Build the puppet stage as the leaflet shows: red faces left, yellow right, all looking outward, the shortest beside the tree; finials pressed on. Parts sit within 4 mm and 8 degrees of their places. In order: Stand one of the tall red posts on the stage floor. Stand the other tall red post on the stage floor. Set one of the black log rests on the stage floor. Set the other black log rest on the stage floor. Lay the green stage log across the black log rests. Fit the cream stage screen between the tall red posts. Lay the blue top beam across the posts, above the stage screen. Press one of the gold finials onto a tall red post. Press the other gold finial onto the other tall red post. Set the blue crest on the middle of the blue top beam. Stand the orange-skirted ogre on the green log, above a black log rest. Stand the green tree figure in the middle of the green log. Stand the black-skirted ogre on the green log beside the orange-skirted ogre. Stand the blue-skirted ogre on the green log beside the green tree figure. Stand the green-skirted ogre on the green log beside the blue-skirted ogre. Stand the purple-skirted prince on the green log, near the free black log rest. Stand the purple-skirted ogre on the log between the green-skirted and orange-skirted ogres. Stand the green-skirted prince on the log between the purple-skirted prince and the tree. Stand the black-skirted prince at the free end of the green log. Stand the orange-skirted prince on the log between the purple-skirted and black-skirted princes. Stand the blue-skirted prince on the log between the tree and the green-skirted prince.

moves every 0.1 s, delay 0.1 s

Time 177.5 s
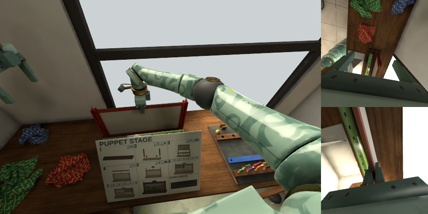C544 R478619365500600500487500599007e537556324 L387562335500600499487501599110e389512264

hold
R500499500
R500496500
R500492500
R500489499
R500489499
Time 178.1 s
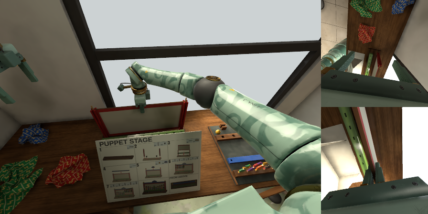C544 R478617365500600500487500599007e537555324 L387562335500600499487501599110e389512263

R501491499
hold
R500498500
R500499500
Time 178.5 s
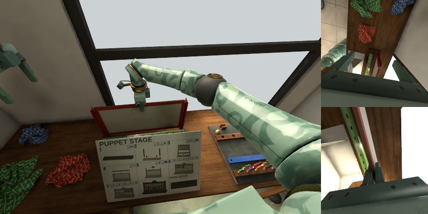C544 R478614365500600500487500599007e538553325 L387562335500600499487501599110e389512263

hold
hold
R500502499
R500505499
R500506500
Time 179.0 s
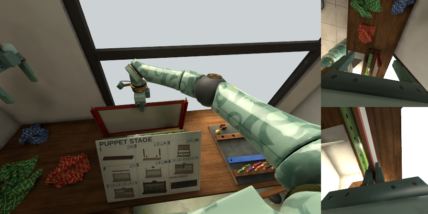C544 R478615365500600500487500599007e537554325 L387562335500600499487501599110e389512263

R500504500
R500503499
R500503499500501500500
R501502499
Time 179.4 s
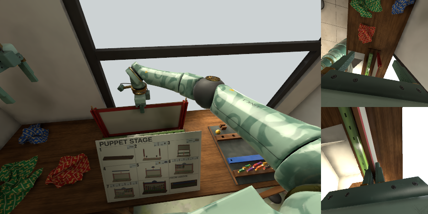C544 R478618365500600500487500599007e537555324 L387562335500600499487501599110e389512263

hold
hold
R500501500500500500510
R500501500500500500506
